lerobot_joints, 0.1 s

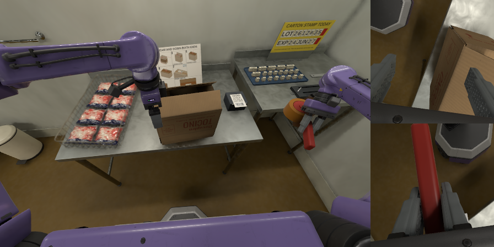R joints 111 70 55 67 -6 -147 80, 407 -526 242, -51 26 -82, 45 89 0, 26. L joints 129 30 68 104 -28 -99 17, 447 75 358, 0 0 -100, 98 19 0, 94. Torso joints 826. Base. Head -4 54. Camera 126 -6 732, 58 -4 -81, -7 -100 0
{"right_j1.pos": 111.3, "right_j2.pos": 70.4, "right_j3.pos": 55.1, "right_j4.pos": 66.8, "right_j5.pos": -6.0, "right_j6.pos": -147.2, "right_j7.pos": 80.4, "right_grip.pos": 28, "left_j1.pos": 128.9, "left_j2.pos": 30.1, "left_j3.pos": 67.7, "left_j4.pos": 104.4, "left_j5.pos": -27.9, "left_j6.pos": -98.5, "left_j7.pos": 16.8, "left_grip.pos": 100, "t1.pos": 826.2, "forward.pos": 0.0, "left.pos": 0.0, "turn_left.pos": 0.0, "pan.pos": -3.9, "tilt.pos": 54.1}

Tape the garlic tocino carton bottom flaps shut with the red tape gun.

{"right_j1.pos": 111.8, "right_j2.pos": 71.0, "right_j3.pos": 55.4, "right_j4.pos": 67.8, "right_j5.pos": -6.7, "right_j6.pos": -146.9, "right_j7.pos": 80.7, "right_grip.pos": 0, "left_j1.pos": 129.0, "left_j2.pos": 30.4, "left_j3.pos": 67.7, "left_j4.pos": 104.8, "left_j5.pos": -27.9, "left_j6.pos": -98.5, "left_j7.pos": 16.7, "left_grip.pos": 100, "t1.pos": 826.4, "forward.pos": 53.3, "left.pos": 0.0, "turn_left.pos": -0.1, "pan.pos": -3.9, "tilt.pos": 54.1}
